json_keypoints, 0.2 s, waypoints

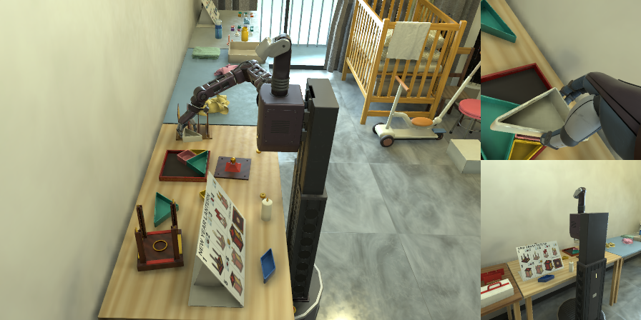R 446 -318 168, -11 6 -99, 91 41 -7, 55, tips 12 6 105, 19 77 107, 5 69 106, -8 36 47, -18 35 43. Base. Camera 184 1334 1226, 0 -81 -59, -100 -2 2
{"arm": {"points": [458.6, -325.2, 287.0, 411.8, -333.4, 170.7, 479.7, -302.6, 165.2], "thumb": [12.3, 5.7, 104.8], "index": [19.4, 77.3, 106.9], "middle": [4.6, 69.0, 105.7], "ring": [-8.5, 36.0, 46.9], "little": [-18.2, 34.9, 42.6]}, "base": [0.0, 0.0, 0.000]}

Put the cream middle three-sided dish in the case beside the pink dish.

{"arm": {"points": [472.0, -339.8, 278.6, 431.7, -335.5, 161.7, 490.8, -326.9, 157.0], "thumb": [12.1, 19.9, 103.8], "index": [19.4, 76.1, 107.1], "middle": [4.7, 56.0, 103.2], "ring": [-8.7, 35.5, 46.5], "little": [-17.9, 34.9, 42.6]}, "base": [0.0, -0.1, 0.000]}
